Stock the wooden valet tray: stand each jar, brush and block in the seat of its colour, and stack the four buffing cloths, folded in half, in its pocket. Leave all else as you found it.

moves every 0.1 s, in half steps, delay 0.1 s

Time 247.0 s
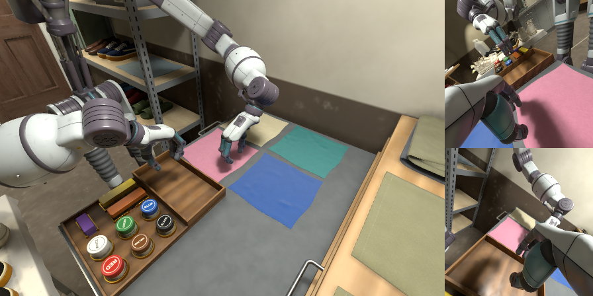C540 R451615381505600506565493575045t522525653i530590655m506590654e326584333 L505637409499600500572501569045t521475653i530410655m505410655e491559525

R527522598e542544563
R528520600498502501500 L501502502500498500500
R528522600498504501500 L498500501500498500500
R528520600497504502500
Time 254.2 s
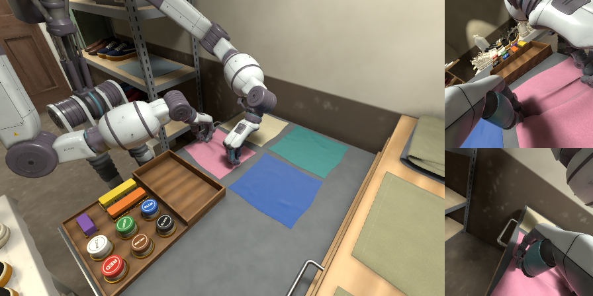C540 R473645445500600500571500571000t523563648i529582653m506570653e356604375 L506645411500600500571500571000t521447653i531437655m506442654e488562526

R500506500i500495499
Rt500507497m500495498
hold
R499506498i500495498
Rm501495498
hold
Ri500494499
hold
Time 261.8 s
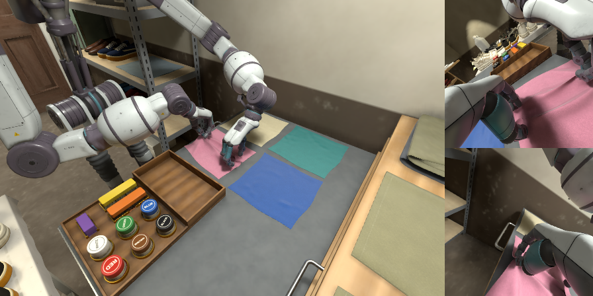C540 R473639445500600500571500571000t523566648i530581653m506565652e357604375 L506644412500600500571500571045t521475653i529409655m506409654e488562527

L500508500
L500506500
hold
L500506500
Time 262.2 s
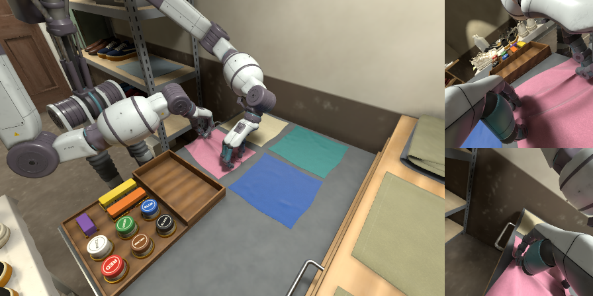C540 R473639445500600500571500571000t523566648i530581653m506565652e357604375 L505645412500600500571500571045t521475653i530410655m506409654e488562527

hold
Li501500499
hold
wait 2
Li500500501
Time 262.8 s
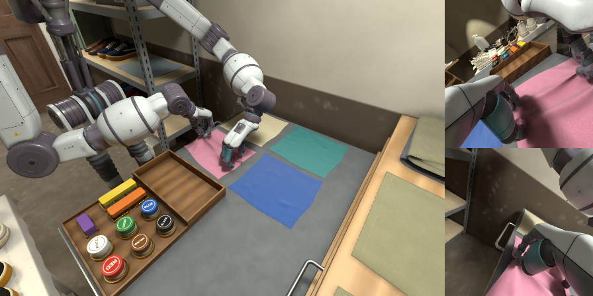C540 R473639445500600500571500571000t523566648i530581653m506565652e357604375 L505646412500600500571500571045t521475653i530410654m506410654e488562527

hold
Li499500501
Lt500499500
Lt500498500i500502500m500501500
Lt500495500i500505500m500505500
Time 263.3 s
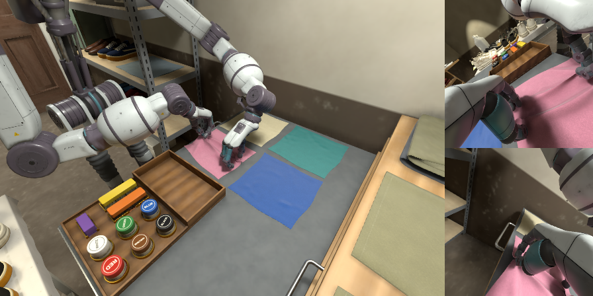C540 R473639445500600500571500571000t523566648i530581653m506565652e357604375 L505645412499600500571500571045t521475653i530410655m506410654e488562527

Li500506500
Lt500494500m500505500
Lt500495500i500507499m500505500
Lt500495500i500508499
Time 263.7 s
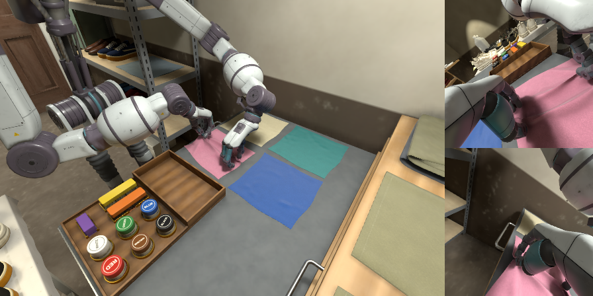C540 R473639445500600500571500571000t523566648i530581653m506565652e357604375 L505645412499600500571501571037t521471654i530412655m506415654e488562527

Lt500494499m500505500
Lt500495500i500505500m500505500
L500504500t500495500i500504500m500505500
Lt500494500i500505500m500505500
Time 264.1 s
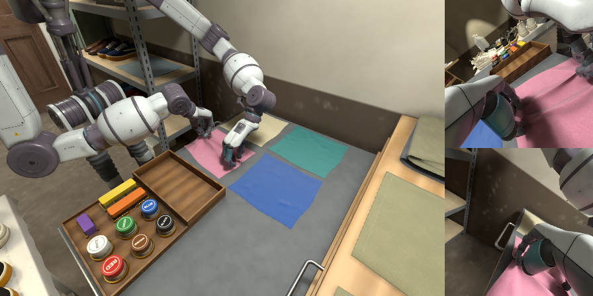C540 R473639445500600500571500571000t523566648i530581653m506565652e357604375 L505645412500600500571500571028t521468654i530419655m506421654e488562527

L500506500t500493499i500506499m500505500
Lt500492499i500506500m500505500
Lt500492499i500505500m500505500
Li500505500m500505500
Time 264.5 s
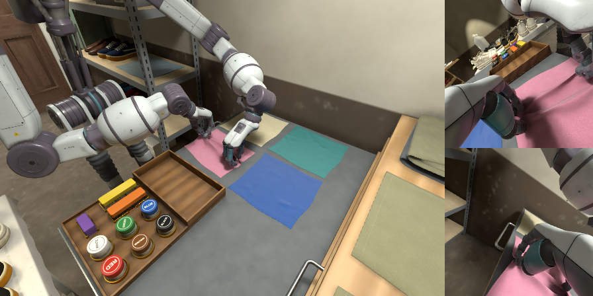C540 R473639445500600500571500571000t523566648i530581653m506565652e357604375 L506645412500600501571499571018t522465654i530425655m506427654e488562527

Lt500494500i500506500m500505500
Lt500495500i500506500m500505500
Lt500495500i500507500m500505500
Lt499494500i500501499m500506500
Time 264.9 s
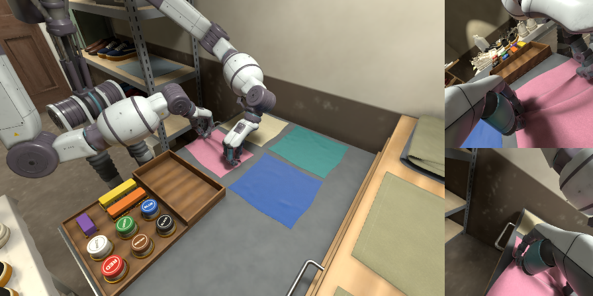C540 R473639445500600500571500571000t523566648i530581653m506565652e357604375 L505645412500600500571500571007t522458654i530429656m506433655e488562527

Lt499493499m500506499
Lt500494498i500508498m500503498
L502506503t501484494i499514496m501507496
Lt502476491i499520494m501510495
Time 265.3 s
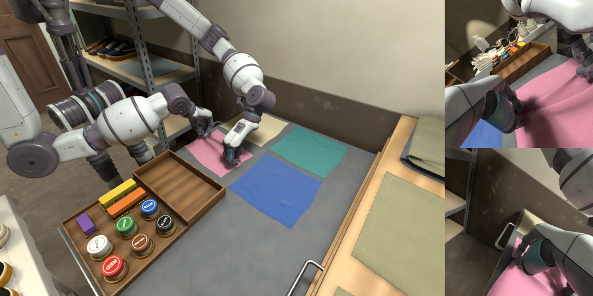C540 R473639445500600500571500571000t523566648i530581653m506565652e357604375 L505645412500600500571500571003t522455654i530431655m505433656e488562527

Lt502476490i499520492m501509495
Li499519492
L500506500
hold
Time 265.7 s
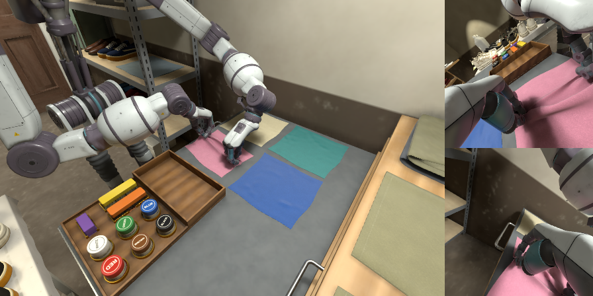C540 R473639445500600500571500571000t523566648i530581653m506565652e357604375 L506645412500600500571500571000t522452652i531435655m506437654e488562527

R500500500
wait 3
L500502500
hold
L500496500
L500490500
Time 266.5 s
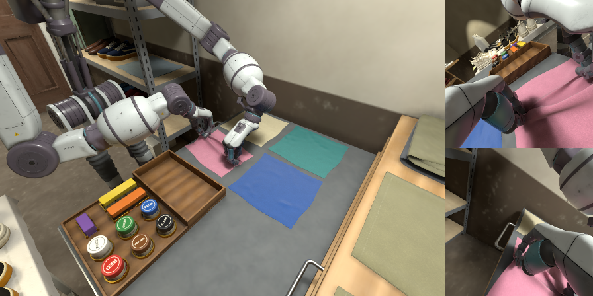C540 R473639445500600500571500571000t523566648i530581653m506565652e357604375 L505645412500600500571500571000t522452652i531435655m506437654e488562527

L500484500
L500480500
L500478500
L500478500
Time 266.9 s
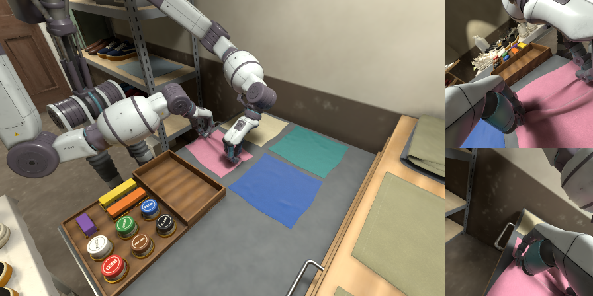C540 R473639445500600500571500571000t523566648i530581653m506565652e357604375 L506642412500600500571500571000t522452652i531435655m506437654e488561528

L500482500
L500486500t502477491
L500490500
L500494500
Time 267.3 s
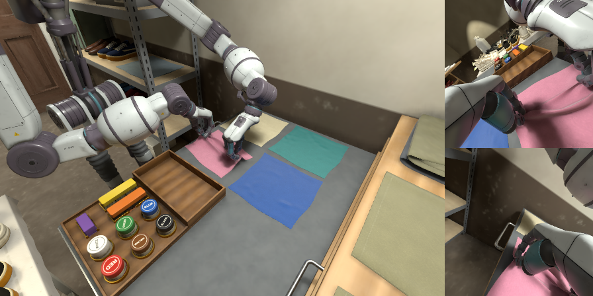C540 R473639445500600500571500571000t523566648i530581653m506565652e357604375 L505638412500600500571500571000t522452652i531435655m506437654e489560529

hold
hold
R500498500 L500498500
R500494500 L500494500
R500488500 L500490500
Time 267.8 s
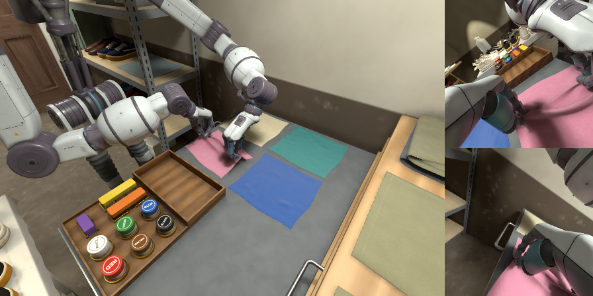C540 R473639445500600500571500571000t523566648i530581653m506565652e357604375 L505638412500600500571500571000t522452652i531435655m506437654e489560529

R500484500 L498486501
R500476500 L498480501
R500470500 L500474500
R500462500 L500466500
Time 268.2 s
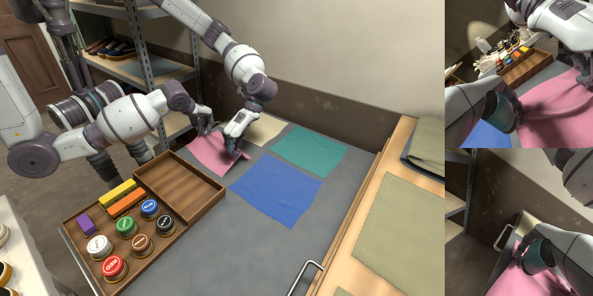C540 R473635445500600500571500571000t523566648i530581653m506565652e358604375 L505634412500600500571500571000t522452652i531435655m506437654e490559530

R498458501 L499462498
R497454500498500501500 L499456498
R497450495e524492476 L498454497
R495450489498498501500e532486451 L499450496
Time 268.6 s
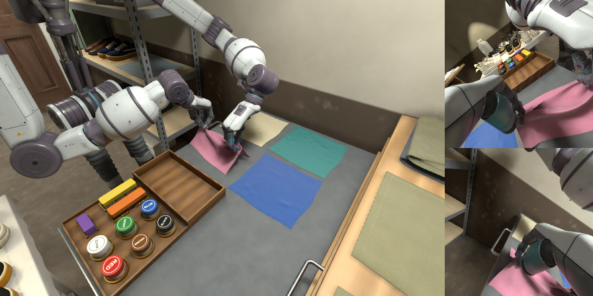C540 R473626445500600500571500571000t523566648i530581653m506565652e360603374 L505626412500600500571500571000t522452652i531435655m506437654e491556531

R493450483e527486452 L499450491
R489454481501496502500 L496452488500498500500
R486454480 L495454486498496501500
R487456478500496500500 L494456487498496501500
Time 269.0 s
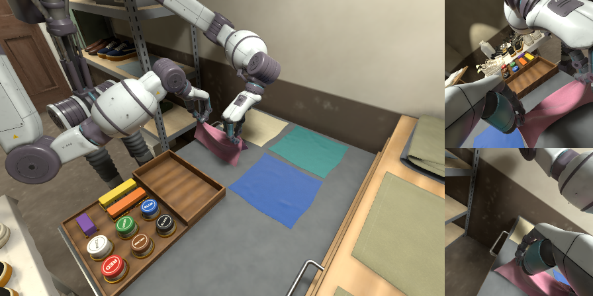C540 R471616442500600500569500572000t523566648i530581653m506565652e365601366 L505616410501600500570499571000t522452652i531435655m506437654e493553531

R485462479 L494460487
R488468479 L495466486500498500500
R490472482500498503500 L496472488
R492478486 L496478491500498500500
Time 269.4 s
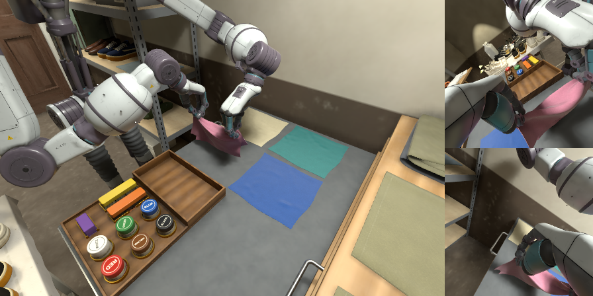C540 R468609438500600500568500573000t523566648i530581653m506565652e365600362 L504609407500600500568500573000t522452652i531435655m506437654e495552531

R495482489 L498482494
R495488493500498500500 L499488496500498500500
R498492497 L500492497
hold
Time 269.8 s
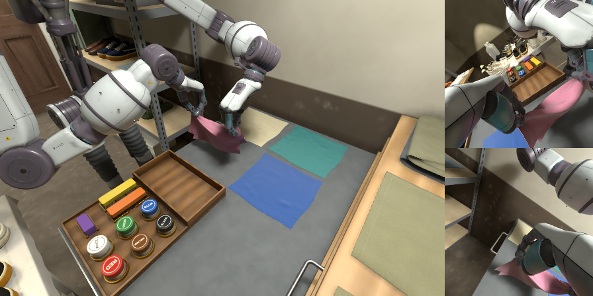C540 R467605436500600499567501574000t523566648i530581653m506565652e366599360 L503605406501600500568500574000t522452652i531435655m506437654e496551530

hold
hold
hold
hold
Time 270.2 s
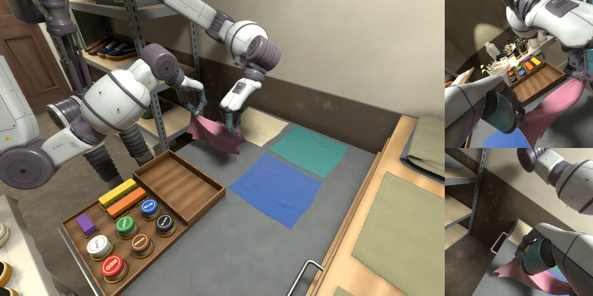C540 R467605436500600499567501574000t523566648i530581653m506565652e366599360 L503605406501600500568500574000t522452652i531435655m506437654e496551530

hold
hold
hold
hold
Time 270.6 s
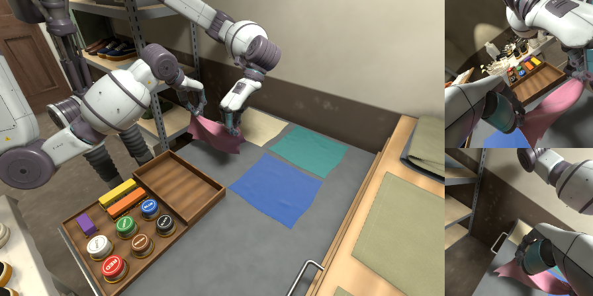C540 R467605436500600499567501574000t523566648i530581653m506565652e366599360 L503605406501600500568500574000t522452652i531435655m506437654e496551530

hold
hold
hold
hold
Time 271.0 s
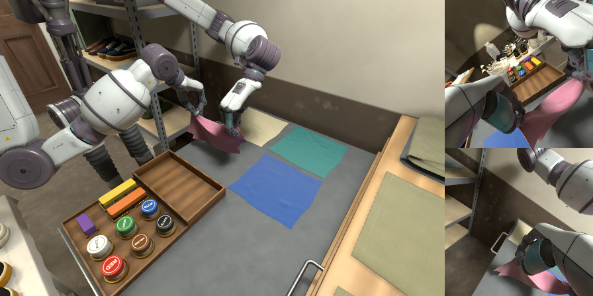C540 R467605436500600499567501574000t523566648i530581653m506565652e366599360 L503605406501600500568500574000t522452652i531435655m506437654e496551530

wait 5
R499500498 L499500498
R498500497 L497500495
R494502492 L493502493
R487502485 L487502485
